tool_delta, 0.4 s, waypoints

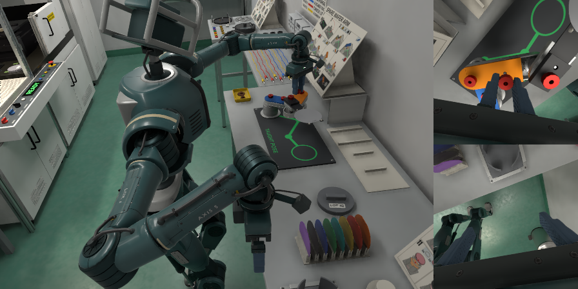R 36 574 417, 0 100 0, -4 0 -100, 110. L 283 642 1195, 0 100 -1, -81 -1 -59, 23. Base. Camera 837, -5 60 80, 100 9 0

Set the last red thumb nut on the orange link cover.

R500500500 L497501506501500496486 B500500500
